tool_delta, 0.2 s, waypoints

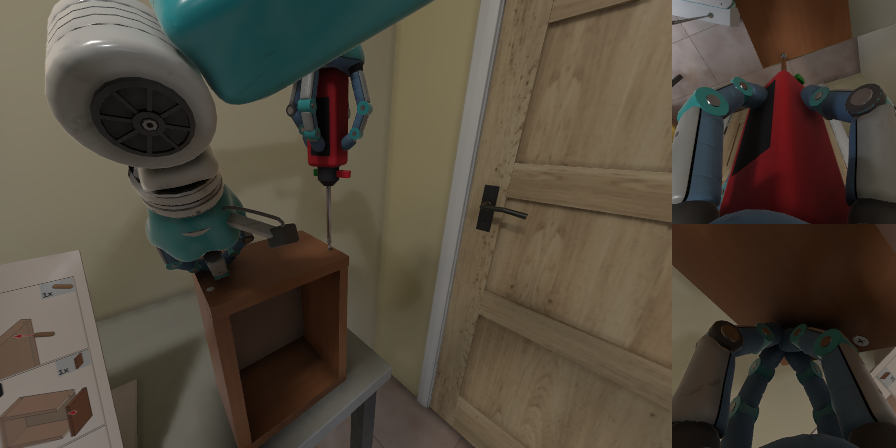R -150 145 272, -18 81 56, -84 16 -51, 7, tips 0 -10 122, 3 0 121, 0 10 120, -8 0 122. L -10 1 325, 0 100 1, -90 -1 43, 35, tips 0 24 122, 24 0 123, 0 -24 122, -24 0 122. Base. Head -9 19. Camera 395, 0 33 94, 100 0 0

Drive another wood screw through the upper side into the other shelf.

R502500503500501500498t500501499i500500500m500499500r502500499 L499501516500501501485t500473484i461502473m499537475r537502475 B500500500
